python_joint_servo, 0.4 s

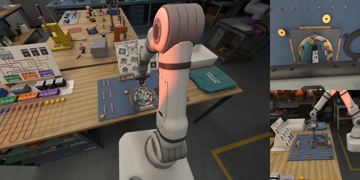R joints -4 23 117 0 39 -7, 518 32 121, 1 0 -100, 19 -98 0, 12. Torso joints 544. Base. Head -6 52. Camera -1 142 708, 61 -7 -79, -11 -99 0
arm.servo_j([-0.069, 0.407, 2.046, -0.003, 0.679, -0.124])
arm.gripper.move(0.012)
torso.move(0.544)
base.move(0.000, 0.000, 0.000)
head.move(-0.112, 0.906)

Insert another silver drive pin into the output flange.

arm.servo_j([-0.090, 0.273, 2.310, 0.000, 0.559, -0.096])
arm.gripper.move(0.000)
